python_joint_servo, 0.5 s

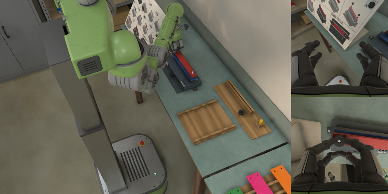R joints -50 35 33 34 135 128 -95, 450 239 956, 0 0 -100, 16 -99 0, 21, tips 19 -18 146, 18 19 146, -18 5 141, -18 -5 141. L joints -44 -63 19 138 88 118 -40, 254 307 955, 50 61 -62, 77 -64 0, 101, tips 18 59 146, 18 -58 147, -18 -58 146, -18 59 147. Torso joints 761. Base. Camera -43 -822 1999, 16 60 -78, 93 -36 -8
right.servo_j([-0.866, 0.604, 0.585, 0.595, 2.348, 2.230, -1.663])
right.gripper.move(0.021)
right.move_thumb(0.019, -0.018, 0.146)
right.move_index(0.018, 0.019, 0.146)
right.move_middle(-0.018, 0.005, 0.141)
right.move_ring(-0.018, -0.005, 0.141)
left.servo_j([-0.770, -1.108, 0.330, 2.414, 1.537, 2.055, -0.699])
left.gripper.move(0.101)
left.move_thumb(0.018, 0.059, 0.146)
left.move_index(0.018, -0.058, 0.147)
left.move_middle(-0.018, -0.058, 0.146)
left.move_ring(-0.018, 0.059, 0.147)
torso.move(0.761)
base.move(0.000, 0.000, 0.000)

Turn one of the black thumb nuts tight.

right.servo_j([-0.873, 0.663, 0.494, 0.626, 2.344, 2.238, -1.268])
right.gripper.move(0.006)
right.move_thumb(0.019, 0.008, 0.133)
right.move_index(0.018, -0.018, 0.126)
right.move_middle(-0.018, -0.016, 0.129)
right.move_ring(-0.018, 0.017, 0.129)
left.servo_j([-0.771, -1.108, 0.330, 2.414, 1.537, 2.056, -0.698])
left.move_thumb(0.018, 0.058, 0.146)
left.move_index(0.018, -0.058, 0.146)
